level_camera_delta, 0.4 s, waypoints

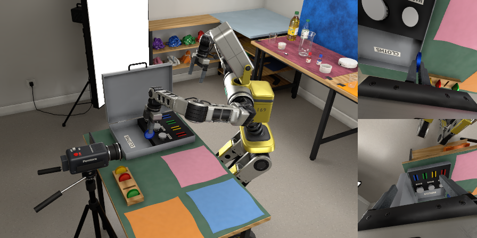R 119 847 1772, -23 97 -13, 47 0 -88, 110. L -117 987 1426, -16 98 -8, 45 0 -89, 7. Base. Camera 1130, 2 54 84, 100 -3 0

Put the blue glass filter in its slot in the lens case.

R500500500 L540500655500501500493 B500500500
